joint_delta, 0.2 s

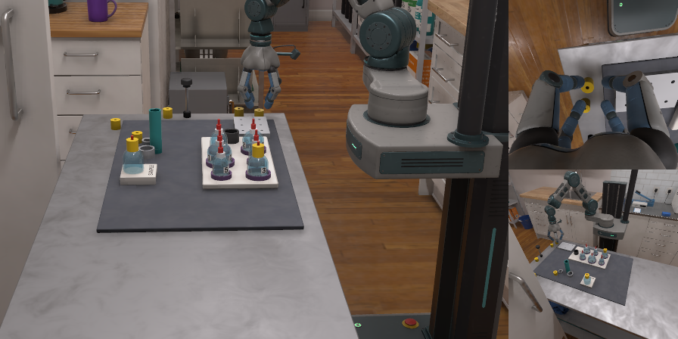R joints 91 -55 28 111 -1 41 -75, 354 -384 58, 0 1 -100, 78 62 1, 49, tips 0 -34 157, 33 0 158, 0 34 158, -34 0 158. Torso joints 589. Camera 539 1809 743, -7 -92 -38, -100 7 2

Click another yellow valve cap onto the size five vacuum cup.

R499512520486506491488501t500500500i500500500m500500500r500500500
